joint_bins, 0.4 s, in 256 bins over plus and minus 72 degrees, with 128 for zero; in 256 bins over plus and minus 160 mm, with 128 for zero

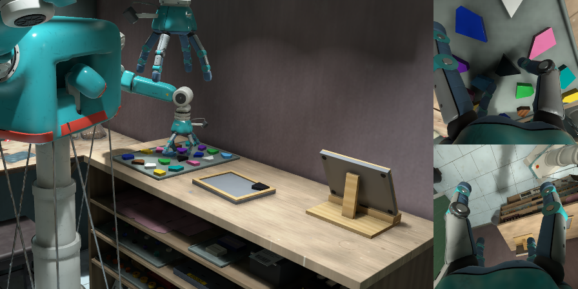R joints 108 59 -81 69 -69 105 125, 522 -295 504, 0 0 -100, 0 100 0, 126, tips 0 -73 123, 72 0 123, 0 72 123, -72 0 123. L joints -37 50 20 107 -124 80 -29, 147 593 44, 0 1 -100, 95 -31 0, 55, tips 0 34 124, 96 0 108, 0 -34 123, -96 0 108. Torso joints 579. Base. Camera 984 -1274 676, -33 90 -28, 93 36 5

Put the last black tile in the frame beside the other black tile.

128 128 128 128 128 128 128 255 128 128 128 128 128 128 128 128 128 128 128 128 130 126 124 123 126 125 126 81 128 120 128 128 128 128 128 134 128 128 128 128 128 128 128 128
